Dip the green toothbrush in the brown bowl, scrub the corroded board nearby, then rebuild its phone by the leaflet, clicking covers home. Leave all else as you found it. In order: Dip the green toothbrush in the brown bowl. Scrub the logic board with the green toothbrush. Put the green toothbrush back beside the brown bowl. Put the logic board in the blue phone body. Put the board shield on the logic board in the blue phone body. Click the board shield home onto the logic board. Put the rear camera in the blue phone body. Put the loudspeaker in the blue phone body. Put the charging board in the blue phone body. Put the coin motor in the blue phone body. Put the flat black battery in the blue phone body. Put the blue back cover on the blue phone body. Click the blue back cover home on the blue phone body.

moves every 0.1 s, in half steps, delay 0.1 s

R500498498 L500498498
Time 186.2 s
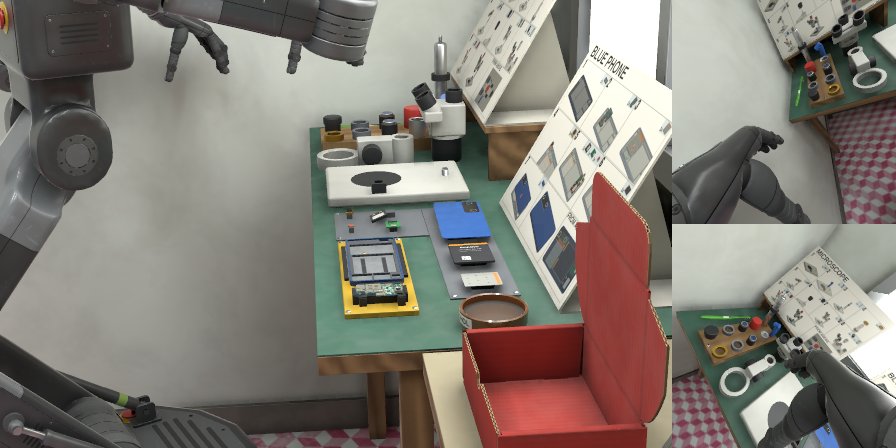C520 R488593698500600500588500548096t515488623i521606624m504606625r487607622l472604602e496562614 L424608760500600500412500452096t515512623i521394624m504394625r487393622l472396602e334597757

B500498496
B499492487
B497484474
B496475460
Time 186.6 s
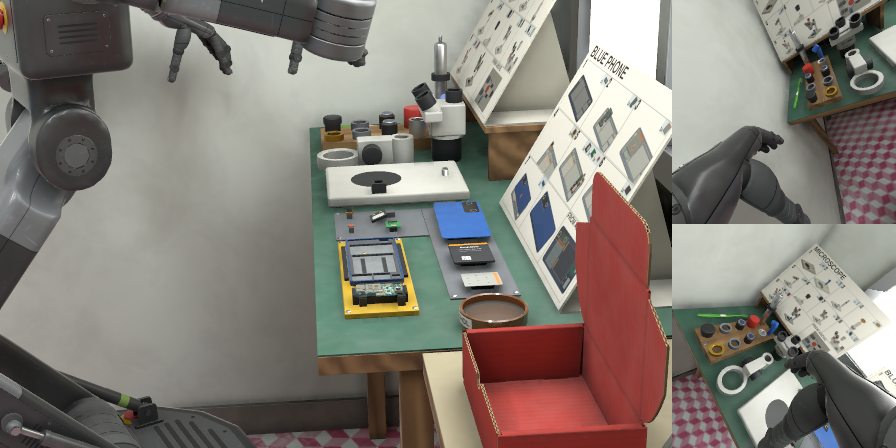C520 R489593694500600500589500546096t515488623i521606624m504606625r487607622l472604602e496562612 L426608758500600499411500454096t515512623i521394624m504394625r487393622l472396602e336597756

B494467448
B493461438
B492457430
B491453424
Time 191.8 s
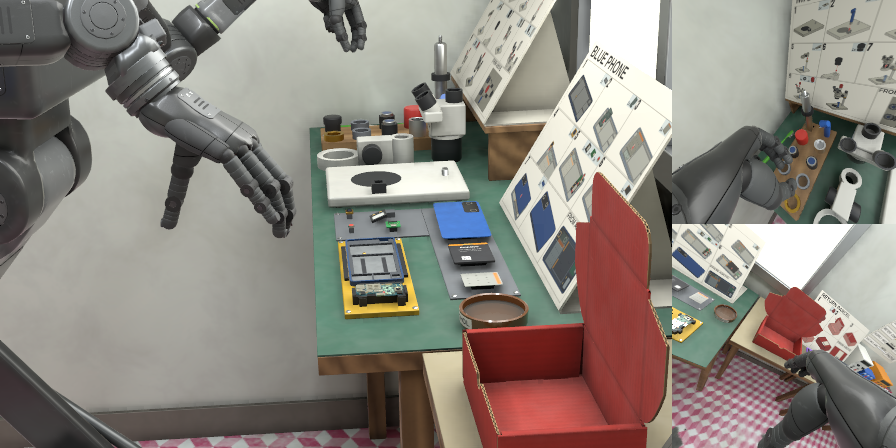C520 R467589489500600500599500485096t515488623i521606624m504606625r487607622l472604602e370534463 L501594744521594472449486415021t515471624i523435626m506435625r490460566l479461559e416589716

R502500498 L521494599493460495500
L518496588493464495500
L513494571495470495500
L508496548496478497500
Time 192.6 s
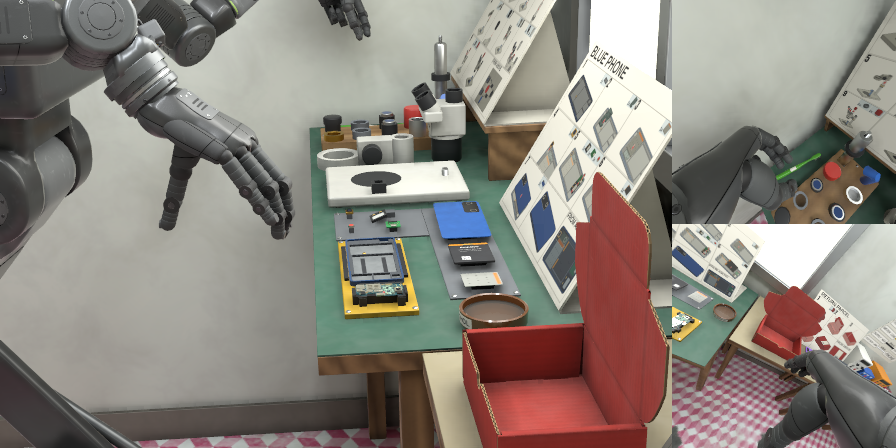C520 R467589489500600500599500485096t515488623i521606624m504606625r487607622l472604602e369534463 L506592767533591474478480404022t515471624i523435626m506434625r490460566l479461559e424581720

hold
hold
R502500498 L502498498
L504496499
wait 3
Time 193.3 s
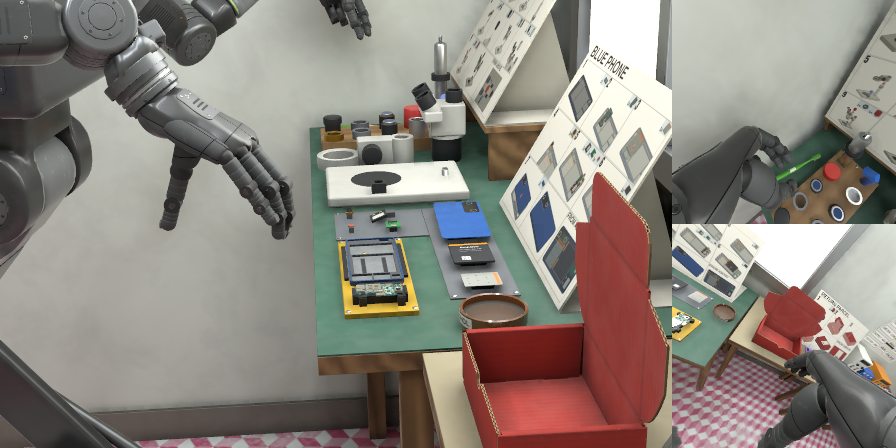C520 R467589489500600500599500485096t515488623i521606624m504606625r487607622l472604602e370534463 L506592767533591474478481404022t515471624i523435626m506434625r490460566l479461559e425581720

hold
R502508498e502506500 L500506498e500510498
R502522498e502512500 L500520498e507530493
R502540498e504524501 L503540496e514552488
R502554498500500502500e504530501 L504552499e519564485
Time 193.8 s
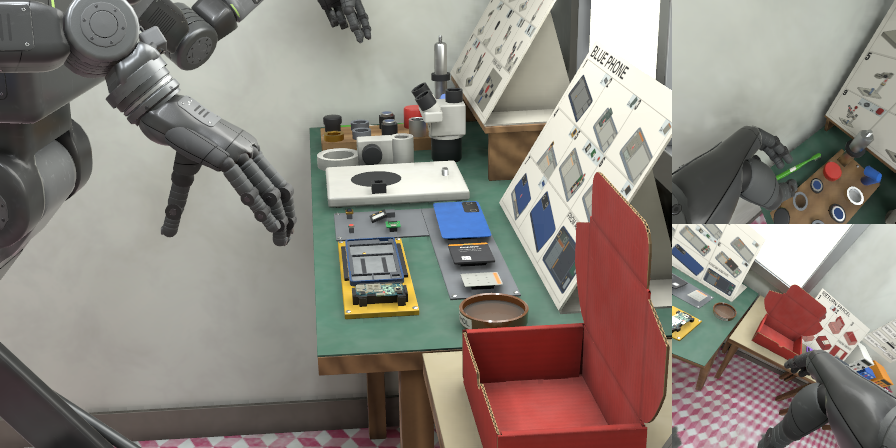C520 R467592489500600500599500485096t515488623i521606624m504606625r487607622l472604602e370535463 L506595767533591474478481404022t515471624i523435626m506434625r490460566l479461559e425583720

R502564498e506532501 L502564498e517570482
R502558498e506528501 L502556498e514564486
R500550498e504526503 L500550498502500502500e514558490
R500542498e502524502 L500540498e513554494
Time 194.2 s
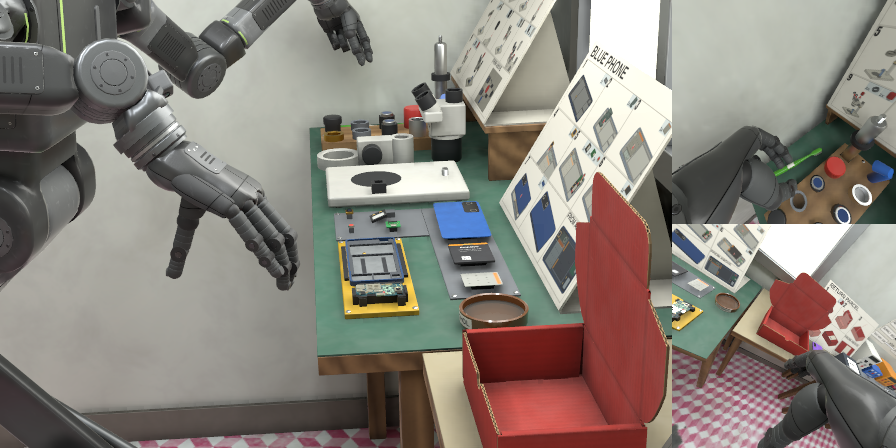C520 R467603489499600500599501484096t515488623i521606624m504606625r487607622l472604602e371540463 L507606767533591474478480404022t515471624i523435626m506434625r490460566l479461559e428595717

R500544498e503522505 L500542500e515554492
R502544498e505520505 L502542498e515556492
R502544500e505516507 L502544498e515558492
R500540500e503512509 L500538498e519558493
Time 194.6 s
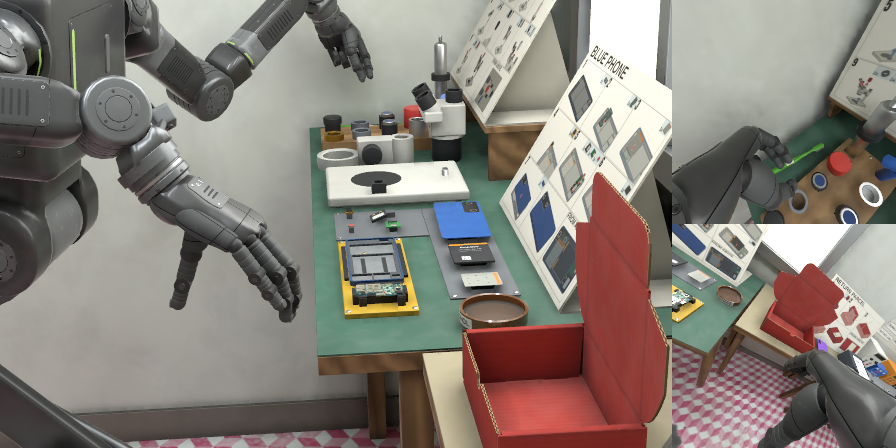C520 R467612488499600500599501484096t515488623i521606624m504606625r487607622l472604602e372545464 L507615766532591474478481404022t515471624i523435626m506434625r490460566l479461559e431606715

R498528500e500504512 L500528500500500498500e521554493
R498512498500500498500e498492512 L500512500e519534493
Re499488508 L500500500e513514496
hold
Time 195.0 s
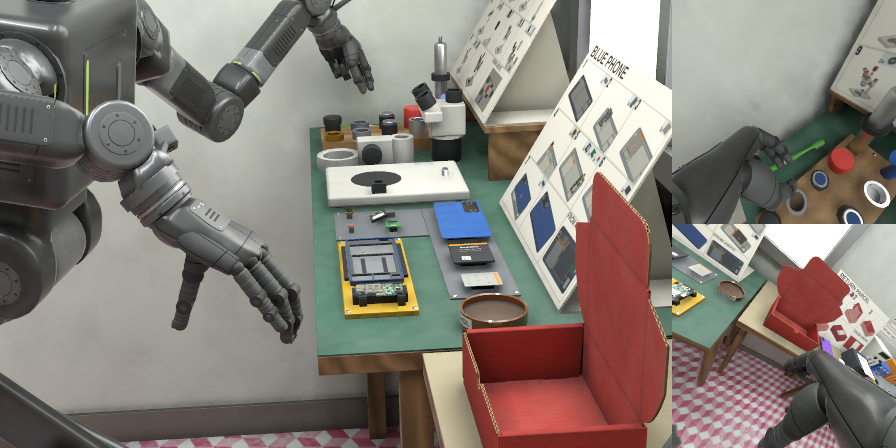C520 R467617489500600500599500485096t515488623i521606624m504606625r487607622l472604602e372546466 L507620767533591474478481404022t515471624i523435626m506434625r490460566l479461559e435616714

hold
hold
hold
L520512503
L541522509
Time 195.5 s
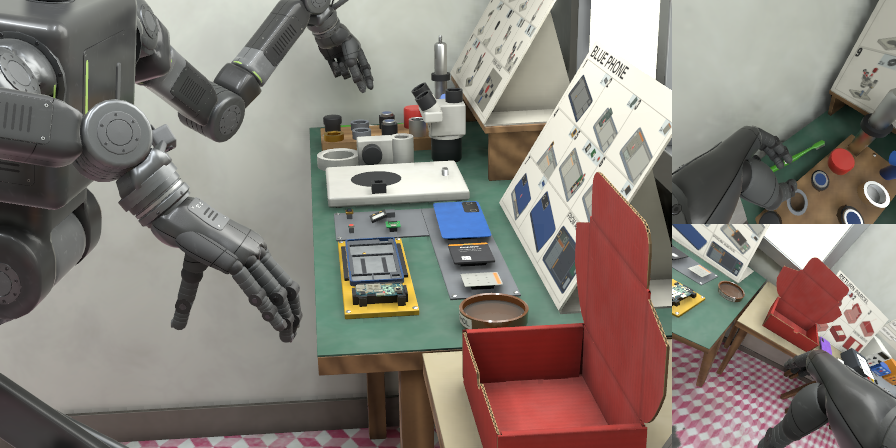C520 R467617489500600500599500485096t515488623i521606624m504606625r487607622l472604602e372545466 L506620767533591475478481404022t515471624i523435626m506434625r490460566l479461559e435616714

L562534516
L574538520
L582542521
L580540519
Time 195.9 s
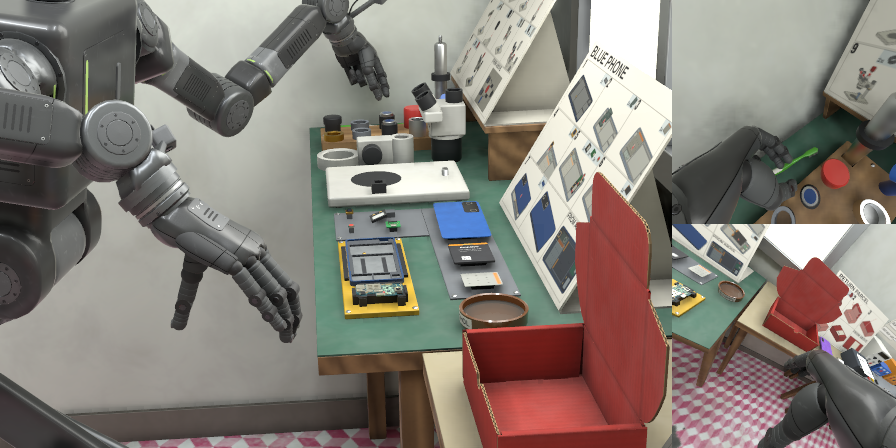C520 R467617489500600500599500485096t515488623i521606624m504606625r487607622l472604602e372545466 L516626769533591474478481404022t515471624i523435626m506434625r490460566l479461559e441613714

L568534517500498498500
L554526515
L531518509
L514514502
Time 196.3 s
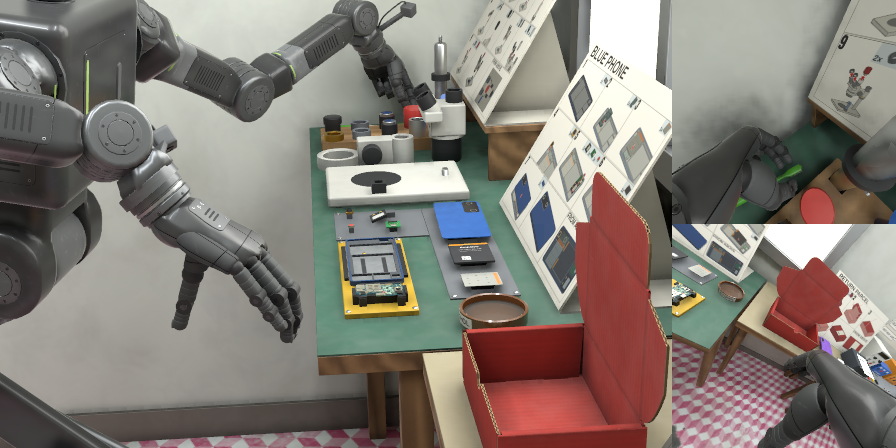C520 R467617489500600500599500485096t515488623i521606624m504606625r487607622l472604602e372545466 L531633773533591474478480404022t515471624i523435626m506434625r490460566l479461559e452605713

L502508498500500500500
hold
hold
hold
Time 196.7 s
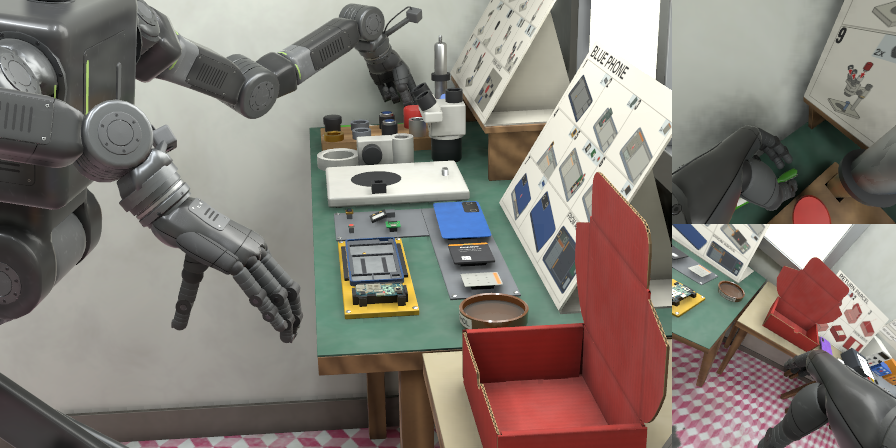C520 R467617489500600500599500485096t515488623i521606624m504606625r487607622l472604602e372545466 L532635773533591474478480404022t515471624i523435626m506434625r490460566l479461559e452605712

hold
hold
hold
L498498500
L496498499
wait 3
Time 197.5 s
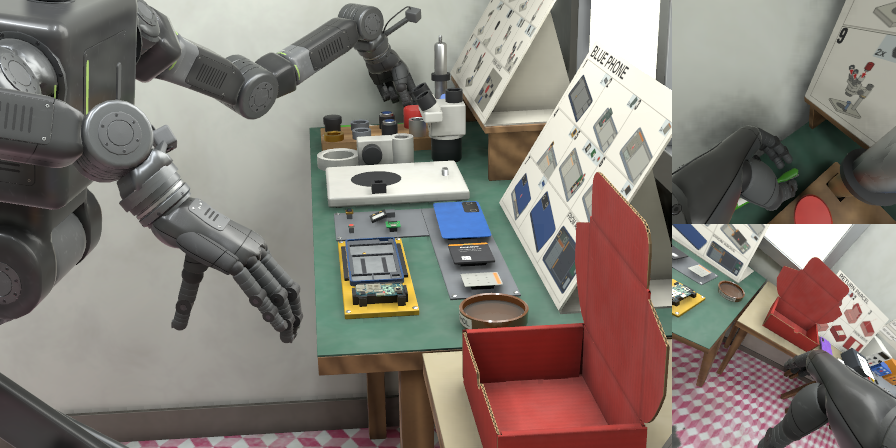C520 R467617489500600500599500485096t515488623i521606624m504606625r487607622l472604602e372545466 L531635773533591474478480404022t515471624i523435626m506434625r490460566l479461559e451606712

L500500498
L500504500
L500508500
L500512500
L500512498
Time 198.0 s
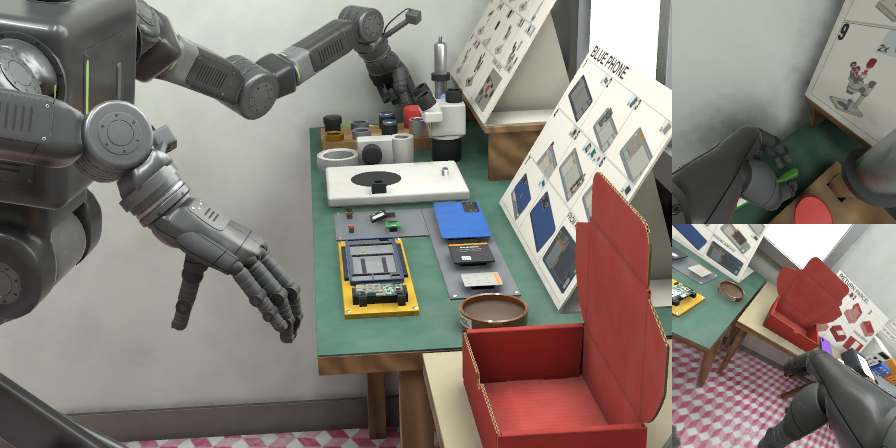C520 R467617489500600500599500485096t515488623i521606624m504606625r487607622l472604602e372545466 L531636774533591474478480404022t515471624i523435626m506434625r490460566l479461559e451606712

L498512498
L498510500
L500510500
L500510498
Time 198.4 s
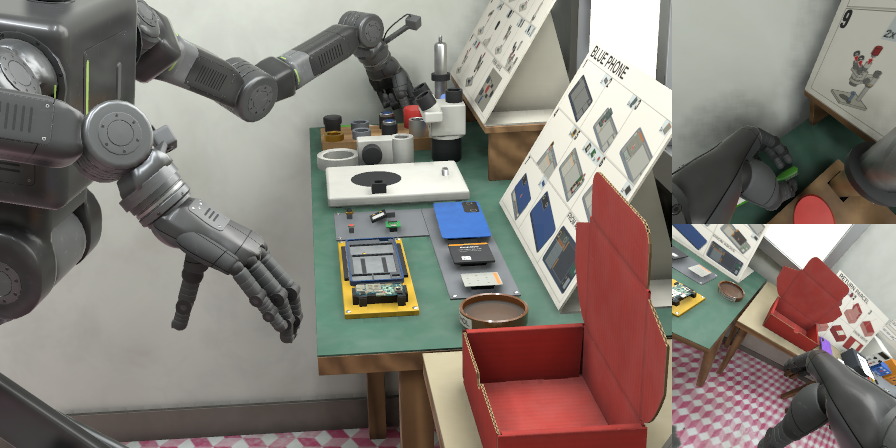C520 R467617489500600500599500485096t515488623i521606624m504606625r487607622l472604602e372545466 L531639774533591474478480404022t515471624i523435626m506434625r490460566l479461559e451607712

L500512498
L498512498
L500510500
L500510498
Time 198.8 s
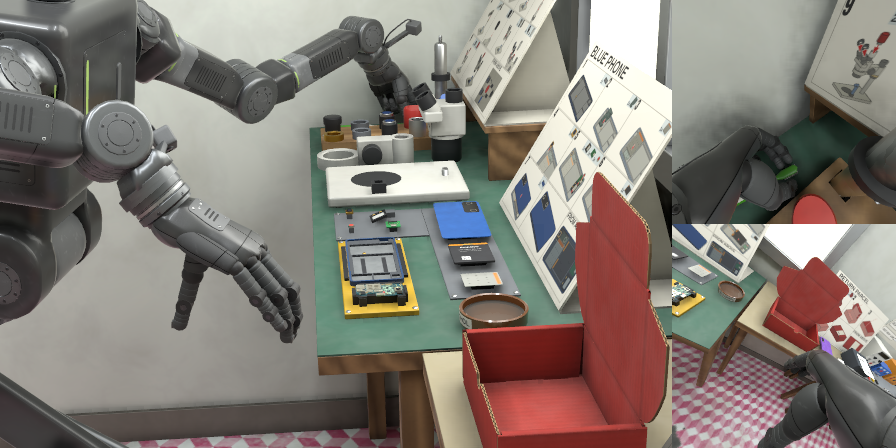C520 R467617489500600500599500485096t515488623i521606624m504606625r487607622l472604602e372545466 L531641774533591474478480404022t515471624i523435626m506435625r490460566l479461559e451607712

L500496498
Lm501499501
hold
hold
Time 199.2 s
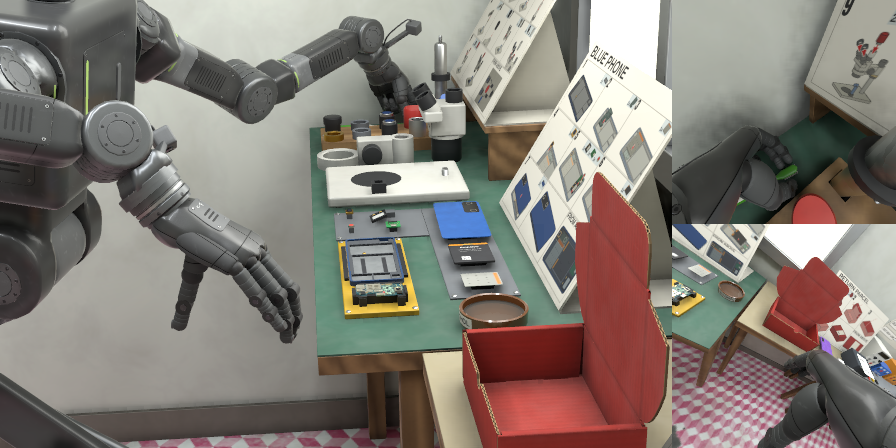C520 R467617489500600500599500485096t515488623i521606624m504606625r487607622l472604602e372545466 L531641773533591474478480404022t515471624i523435626m506434625r490460566l479461559e451607712

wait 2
Lt500495500i500506500m499505500
hold
Li500507500m500505500
Lt500496500i500507500m500505500
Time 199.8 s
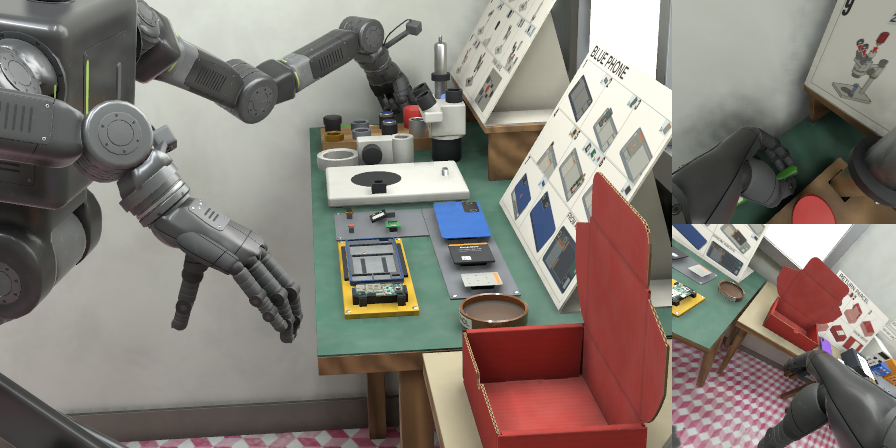C520 R467617489500600500599500485096t515488623i521606624m504606625r487607622l472604602e372545466 L531641773533591474478480404013t515467624i523440626m506439625r490460566l479461559e451607712

Lt500496500i500507500m500505500
Lt500496500i500507499m500505500
Lt500498499i500503499m500501499
Lt501492497i499504498m500503498r500500499l500500499
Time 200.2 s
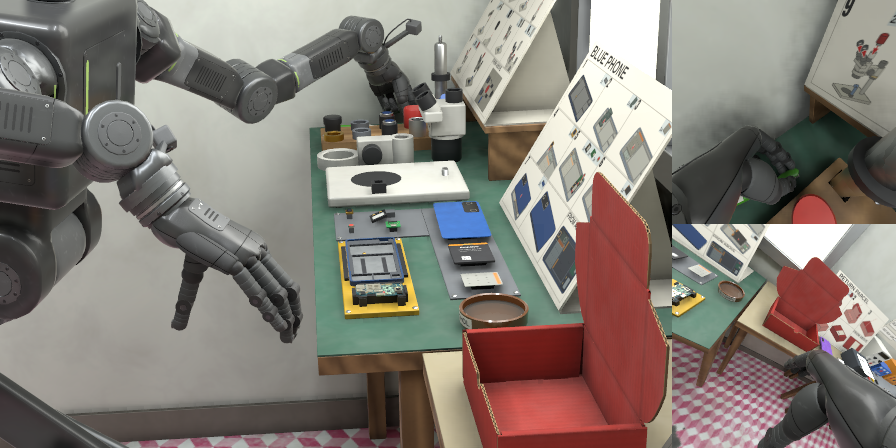C520 R467617489500600500599500485096t515488623i521606624m504606625r487607622l472604602e372545466 L531641774533591474478480404007t515467625i524446626m506443626r490460566l479461559e451607712

Lt501486495i498506497m500505497r500500497l501500497
Lt502484495i498507497m499506497
Lt501491498i499504499m499504499r500500497
Lt500497499m500502499r500500497l500500498
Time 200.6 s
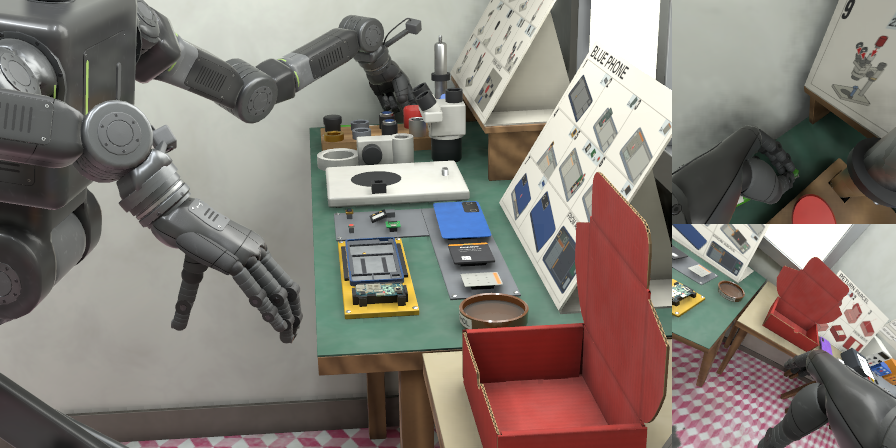C520 R467617488500600500599500485096t515488623i521606624m504606625r487607622l472604602e372545466 L531640774533591474478480404000t516460623i523449624m506444625r490460563l479461557e451607712

Lt500497499i500502500m500503499
Lt500497499r500499498l500499498
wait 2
L496502499504500503500
L492502501506498503500
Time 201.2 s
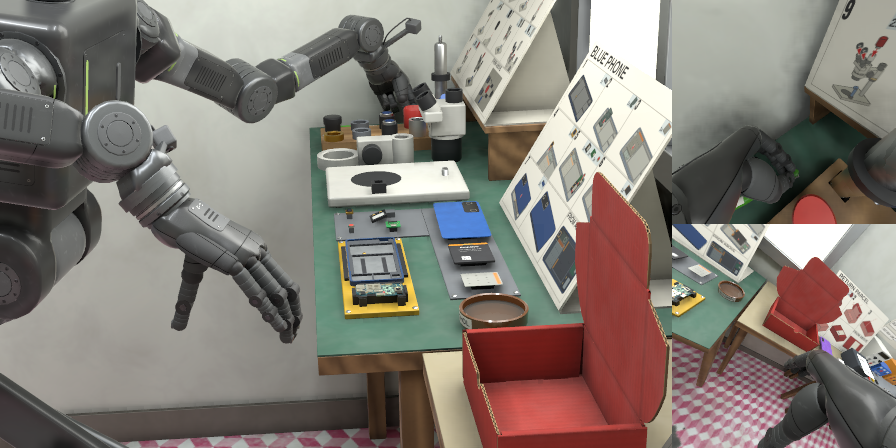C520 R467617488500600500599500485096t515488623i521606624m504606625r487607622l472604602e372545466 L531640774533591474478480404000t516460623i523450625m506444625r490459560l479460554e451607712

L486502502507498505500l500500501
L481502503509496508500
L477502504513496510500
L475502504515496510500
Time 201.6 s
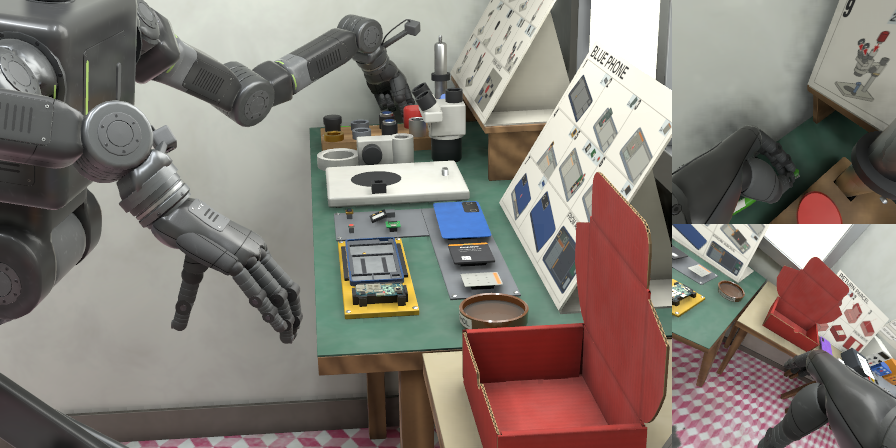C520 R467617488500600500599500485096t515488623i521606624m504606625r487607622l472604602e372545466 L529640774531593478480484403000t516460623i523450625m506445625r490459560l479460555e449609712

L475502504513496510500
L477502504513496510500t499496499m500502499
L481502503509498508500t499495499i499502499m500503499l500500499
L486502502507498507500t499494498i499503499r499499499
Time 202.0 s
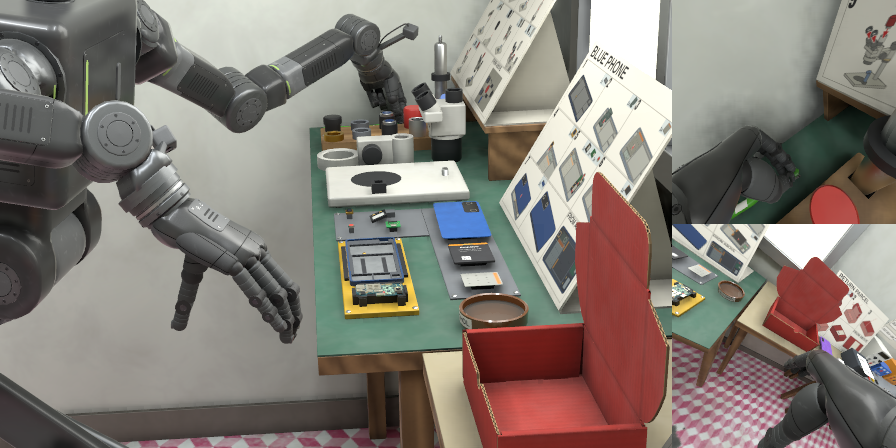C520 R467617488500600500599500485096t515488623i521606624m504606625r487607622l472604602e372545466 L525640776526596487483492402000t517460623i523450625m506445624r490459560l479460555e446611712

Lt500493498i499504499m500504499l500500498
Lt500491497i499505498m500504498r500499498l500499498
L498504500t500490497m500505498
Lt500489496i499506498r500499498
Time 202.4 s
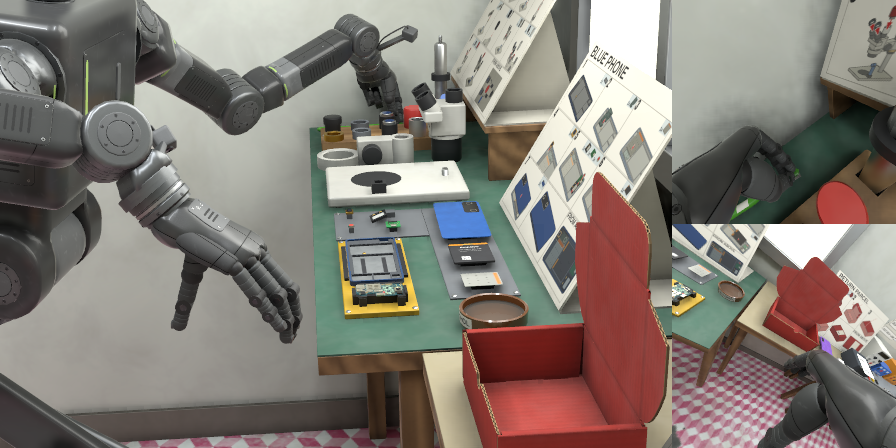C520 R467617488500600500599500485096t515488623i521606624m504606625r487607622l472604602e372545466 L523640776523597491484494401000t516460623i523450625m506446624r490458559l478459553e445612712

Lm499505498r500499498l500499499
L498500500t500490496i499504498m499504498r500500499l500500499
L498494500t499498499i500496500m500498499r500502502l501501502
L498488498502498500500t499508500i501490500m500491500r500501503l501501503
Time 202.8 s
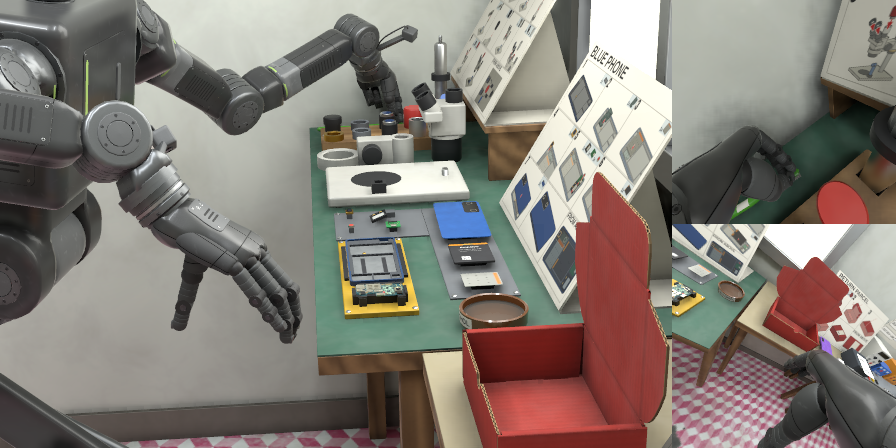C520 R467617488500600500599500485096t515488623i521606624m504606625r487607622l472604602e372545466 L523640776523597491484494401000t516460623i524450625m506446625r490457557l478458552e445612712

L501486496502494500500t499512501i500488500m500489501r500502507l500501504
L503488492504492503500t499512501i500488500l500501503
L506492491504490503500r500500504
L506496491504492503500r500500502l500500502
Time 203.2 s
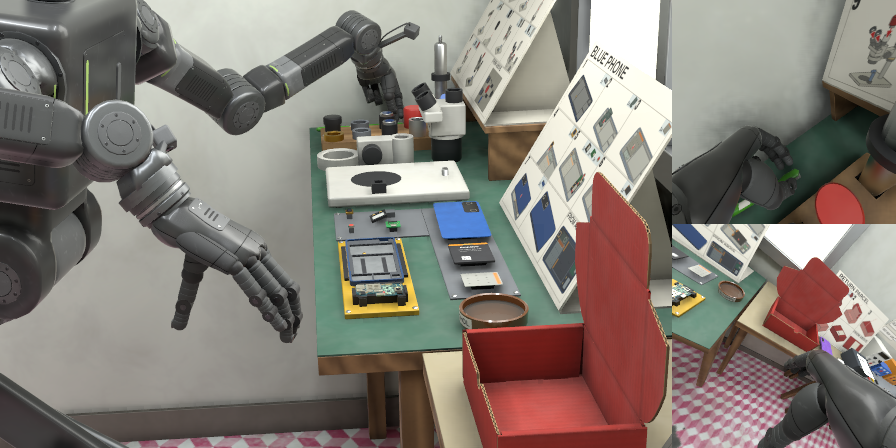C520 R467617489500600500599500485096t515488623i521606624m504606625r487607622l472604602e372545466 L523638775523597493488496401019t515470624i524437625m506435625r490460564l478460556e445612712

Lr500500502l500500502
L500498498500498500500
hold
Ll501500501
hold
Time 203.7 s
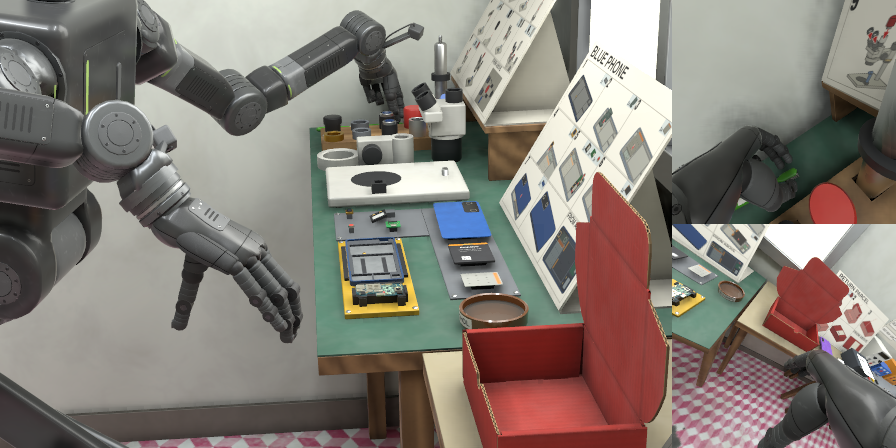C520 R467617489500600500599500485096t515488623i521606624m504606625r487607622l472604602e372545466 L523638775522597495491496400022t515472624i524435625m506435625r490460566l479460559e446612711

hold
L498508500l500501501
L498516502
L498520502
L498516500
hold
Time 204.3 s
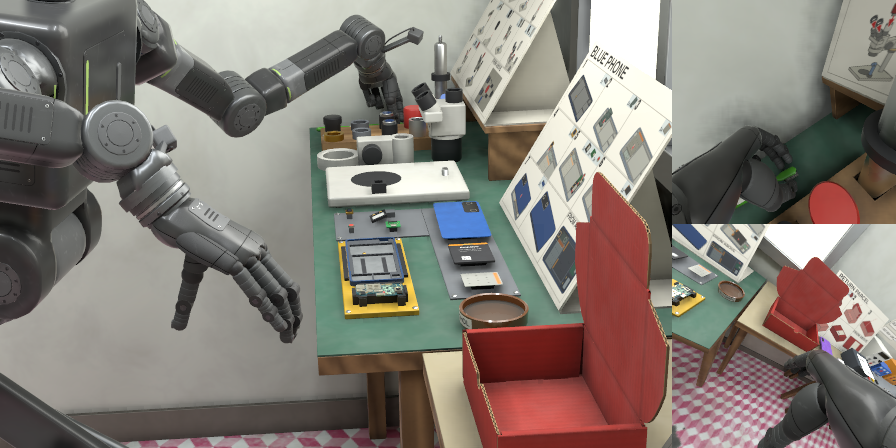C520 R467617489500600500599500485096t515488623i521606624m504606625r487607622l472604602e372545466 L523641775522597495491496400022t515472624i524435625m506435625r490460566l479461560e446613711

L500502498
hold
hold
L500498500t500496500i500504500m500505500
hold
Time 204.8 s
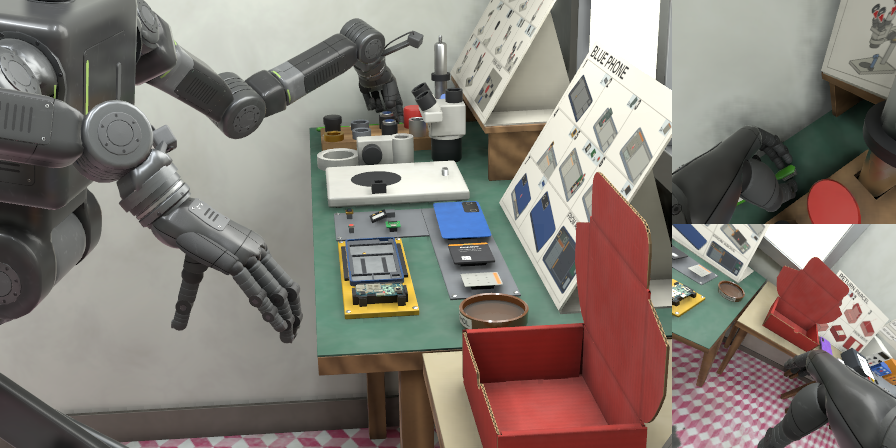C520 R467617489500600500599500485096t515488623i521606624m504606625r487607622l472604602e372545466 L523642775522597495491496400022t515472624i524435625m506435625r490460566l479461560e445614711

Lm500505500
Lt500497500i500504500m500505500
Lt500497500m500505500
Lt500497500i500504500m500505500
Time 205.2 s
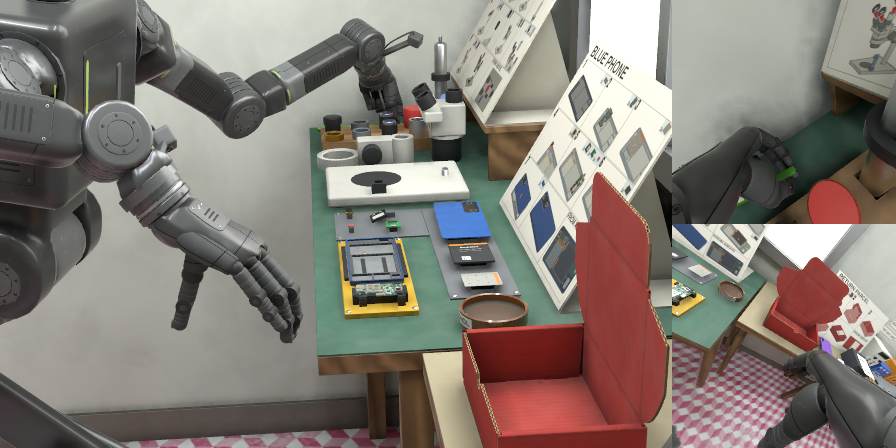C520 R467617489500600500599500485096t515488623i521606624m504606625r487607622l472604602e372545466 L523642775522597495491496400012t515468624i524440625m506442626r490460566l479461560e445613711

Lt500502500i500504500m500500499
Li500504500m500499499
Lt500498500i500499500m500502499
Lt501491498i499500499m500505499r500500499l500500499
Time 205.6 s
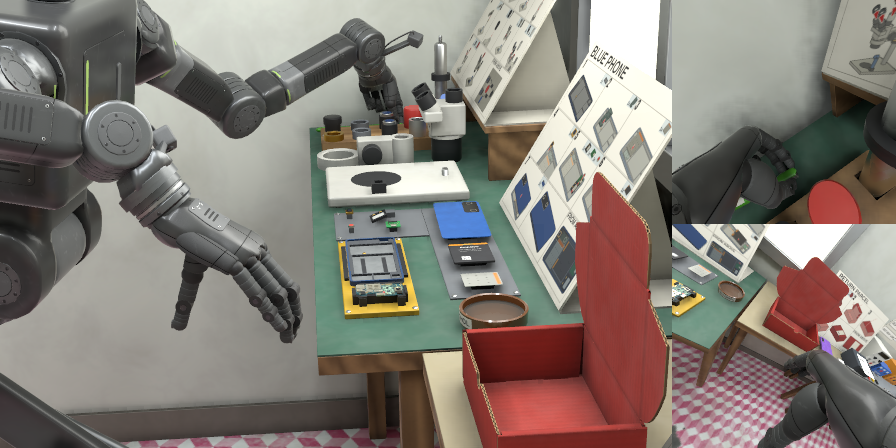C520 R467617489500600500599500485096t515488623i521606624m504606625r487607622l472604602e372545466 L523642775522597495491496400012t515470624i524444625m506442625r490460566l479461560e445613711

Lt501485496i499503498m500507498r500500497l501500497
Lt501484495i499506498m500508497
Lt501486496i499507498r500500497l501499497
Lr500500497l501499497
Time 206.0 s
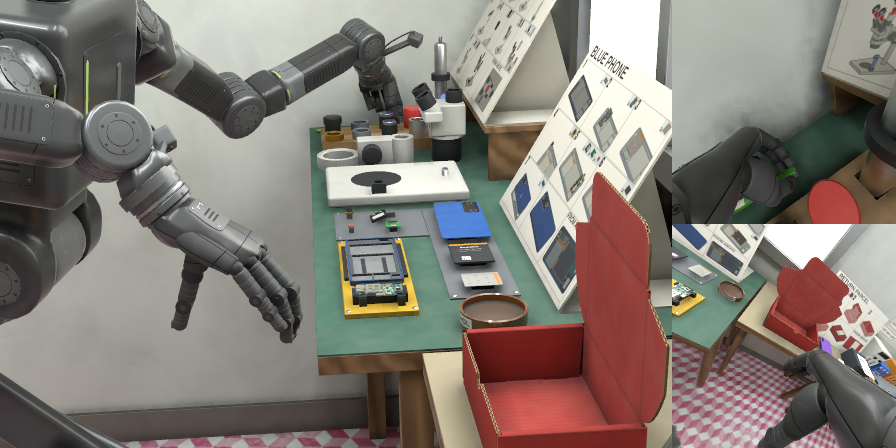C520 R467617488500600500599500485096t515488623i521606624m504606625r487607622l472604602e372545466 L523642775522597495491496400008t516466624i524443625m507444625r490460563l479461557e445613711

Lm499508496r500500497
Lr500500497l500500498
Lr500500497l500500498
hold
